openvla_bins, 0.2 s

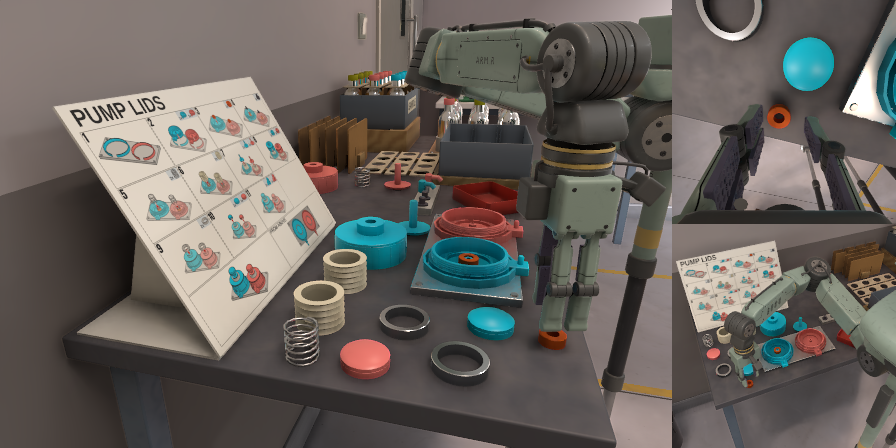R 236 84 519, 3 93 36, 2 -36 93, 42. Base. Camera 315, -2 -94 -35

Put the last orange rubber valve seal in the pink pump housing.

129 131 126 128 129 128 90 128 128 128
